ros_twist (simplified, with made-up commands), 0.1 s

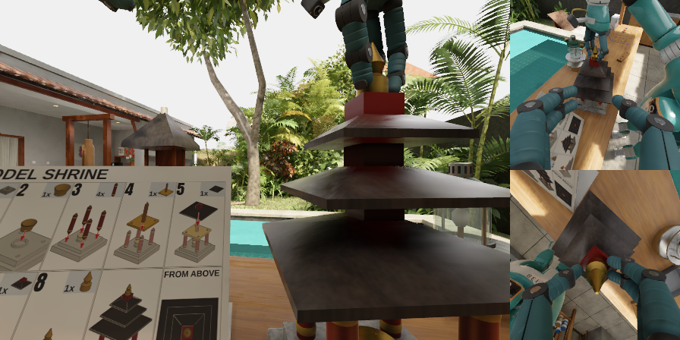R 380 -215 1201, 0 0 -100, 46 -89 0, 34, tips 0 -26 145, 12 25 146, -12 25 146. L 401 26 1281, -8 -85 -53, -100 9 0, 50, tips 0 34 145, 12 -33 147, -12 -33 147. Base. Head -18 0. Camera 194 -28 1109, 95 -31 0, -31 -95 0

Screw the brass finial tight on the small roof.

right_twist: {linear: {x: 0.002, y: 0.005, z: -0.003}, angular: {x: 0.01, y: 0.07, z: 2.25}}
right_gripper: {position: 0.034}
right_thumb: {thumb_x: 0.000, thumb_y: 0.000, thumb_z: 0.000}
right_index: {index_x: 0.000, index_y: 0.000, index_z: 0.000}
right_middle: {middle_x: 0.000, middle_y: 0.000, middle_z: 0.000}
left_twist: {linear: {x: 0.000, y: 0.000, z: 0.000}, angular: {x: 0.00, y: 0.00, z: 0.00}}
left_gripper: {position: 0.050}
left_thumb: {thumb_x: 0.000, thumb_y: 0.000, thumb_z: 0.000}
left_index: {index_x: 0.000, index_y: 0.000, index_z: 0.000}
left_middle: {middle_x: 0.000, middle_y: 0.000, middle_z: 0.000}
cmd_vel: {linear: {x: 0.000, y: 0.000}, angular: {z: 0.00}}
head: {pan: 0.00, tilt: 0.00}
